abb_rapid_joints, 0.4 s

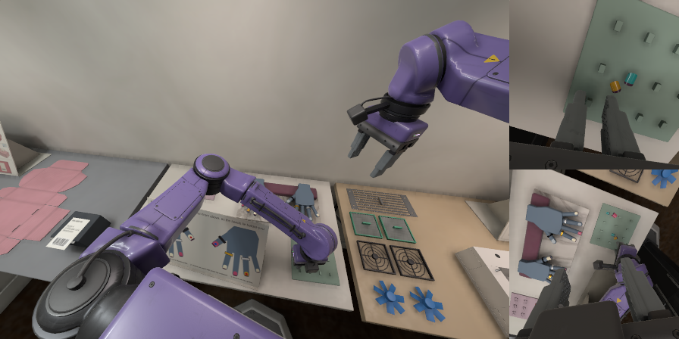R joints 138 23 62 83 97 112 -122, 498 -96 423, 0 0 -100, -71 -71 1, 60. L joints 84 9 71 104 -76 -85 -33, 345 -55 46, -1 0 -100, 43 -91 0, 21. Torso joints 808. Base. Camera 124 32 705, 63 27 -73, 40 -92 0
T_ROB_R: MoveAbsJ [138.2,23.0,62.0,82.9,96.9,112.3,-122.4], vmax, fine, tool0;
T_ROB_R: g_MoveTo 60.0;
T_ROB_L: MoveAbsJ [83.7,8.9,70.9,103.5,-76.2,-85.4,-32.7], vmax, fine, tool0;
T_ROB_L: g_MoveTo 21.0;
Set_torso [808.5];
Set_base [0.0,0.0,0.0];

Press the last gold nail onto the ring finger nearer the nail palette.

T_ROB_L: MoveAbsJ [80.0,7.5,74.5,98.6,-75.8,-89.7,-73.7], vmax, fine, tool0;
